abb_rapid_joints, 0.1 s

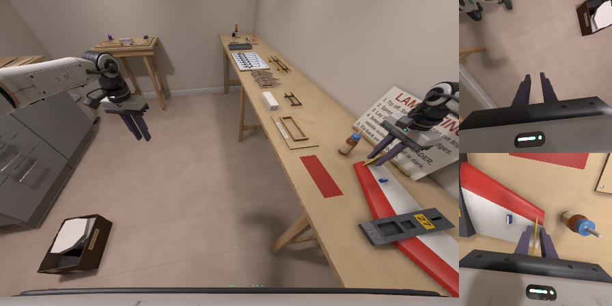R joints 98 58 -117 53 -74 76 72, 514 -555 54, 0 0 -100, 98 18 0, 24. L joints 96 39 -104 59 -81 83 12, 593 339 98, 0 0 -100, 12 99 0, 26. Torso joints 390. Base. Head 0 49. Camera 148 0 507, 66 0 -75, 0 -100 0
T_ROB_R: MoveAbsJ [97.5,58.2,-117.2,52.9,-73.7,76.2,71.5], vmax, fine, tool0;
T_ROB_R: g_MoveTo 23.7;
T_ROB_L: MoveAbsJ [95.9,38.5,-103.9,58.7,-80.6,83.4,11.9], vmax, fine, tool0;
T_ROB_L: g_MoveTo 25.7;
Set_torso [390.4];
Set_base [0.0,0.0,0.0];
Set_head [0.1,48.6];

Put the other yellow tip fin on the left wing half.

T_ROB_R: MoveAbsJ [100.1,58.9,-117.0,54.0,-74.5,78.5,72.1], vmax, fine, tool0;
T_ROB_L: MoveAbsJ [97.3,40.0,-104.1,64.5,-80.8,83.6,21.7], vmax, fine, tool0;
Set_base [-0.2,0.0,0.0];
Set_head [-0.1,48.6];
